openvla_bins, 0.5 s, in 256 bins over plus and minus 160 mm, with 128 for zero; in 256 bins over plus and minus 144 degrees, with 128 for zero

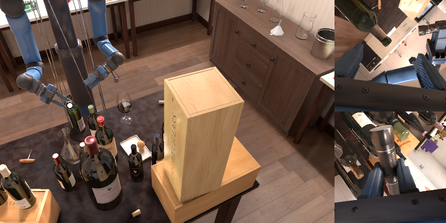R -518 -41 1480, 81 48 33, 47 -88 13, 27. L -449 -155 1643, -73 68 -10, 3 -11 -99, 94. Base. Camera 2188, 1 -69 -73

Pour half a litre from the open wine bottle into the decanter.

79 156 138 114 126 124 1 109 137 194 145 103 134 255 128 128 128
